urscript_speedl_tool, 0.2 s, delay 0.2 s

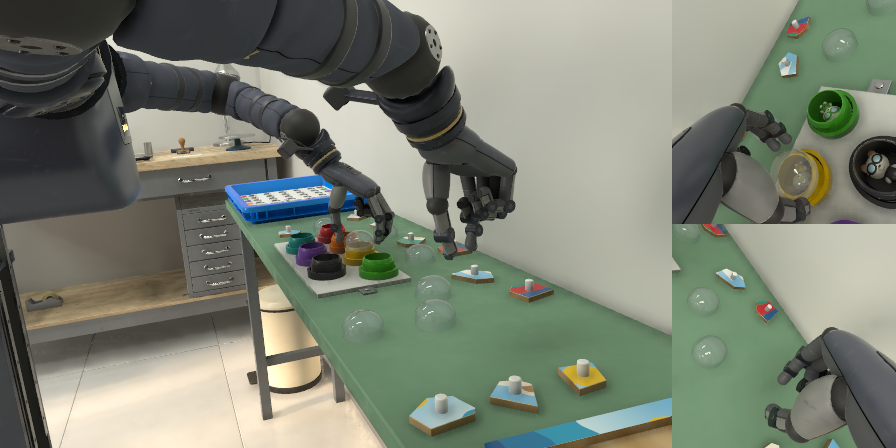R 124 164 582, 0 100 0, 74 0 67, 12, tips 15 28 124, 15 66 125, 7 44 74, -10 41 66, -21 39 60. L 23 244 966, 0 100 0, -94 0 34, 59, tips 15 -10 125, 24 -83 126, 6 -84 126, -10 -41 66, -21 -39 59. Base. Camera 301, -2 22 97, 100 8 0

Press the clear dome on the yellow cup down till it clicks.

speedl(in_tool([0.000, 0.000, 0.000, 0.00, 0.00, 0.00]), a=5) # right
rq_move(221) # right
set_thumb([0.000, 0.000, 0.000]) # right
set_index([0.000, 0.000, 0.000]) # right
set_middle([0.000, 0.000, 0.000]) # right
set_ring([0.000, 0.000, 0.000]) # right
set_little([0.000, 0.000, 0.000]) # right
speedl(in_tool([0.000, 0.000, 0.000, -0.02, -0.01, 0.01]), a=5) # left
rq_move(130) # left
set_thumb([0.000, -0.009, 0.000]) # left
set_index([0.000, 0.012, 0.000]) # left
set_middle([0.000, 0.014, 0.000]) # left
set_ring([0.000, 0.000, 0.000]) # left
set_little([0.000, 0.000, 0.000]) # left
set_base([0.000, 0.000, 0.00])
